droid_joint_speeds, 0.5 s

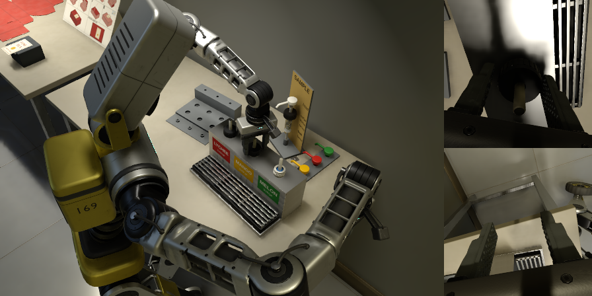R joints 124 60 -121 96 -74 87 -76, 449 -340 243, 0 0 -100, -96 -29 0, 50. L joints 109 21 -114 97 106 -71 155, 435 61 170, 1 0 -100, -100 9 -1, 52. Torso joints 404. Base. Camera -2 -694 1062, 28 64 -72, 92 -40 0

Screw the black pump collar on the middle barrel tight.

[-0.01, -0.01, 0.00, -0.01, 0.00, 0.00, -0.01, 0.55, -0.11, 0.02, 0.13, -0.03, -0.08, -0.11, -1.89, 0.66, -0.001, 0.000, 0.000, 0.000]
